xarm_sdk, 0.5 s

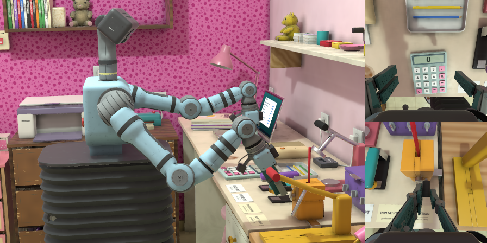R 532 -322 107, 50 2 -86, 1 -100 -1, 17. L 580 213 114, 10 0 -99, 0 -100 0, 120. Camera 36 -1960 657, 12 97 -19, 99 -12 -2
right.set_servo_cartesian([532.2, -321.5, 106.9, -179.3, -30.2, 0.4])
right.set_gripper_position(122)
left.set_servo_cartesian([579.6, 213.4, 113.8, 179.9, -5.9, 0.0])
left.set_gripper_position(850)

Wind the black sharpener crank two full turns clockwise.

right.set_servo_cartesian([531.8, -343.1, 67.8, -179.9, -30.0, -0.3])
right.set_gripper_position(3)
left.set_servo_cartesian([580.5, 211.9, 113.7, 180.1, -5.8, 0.0])
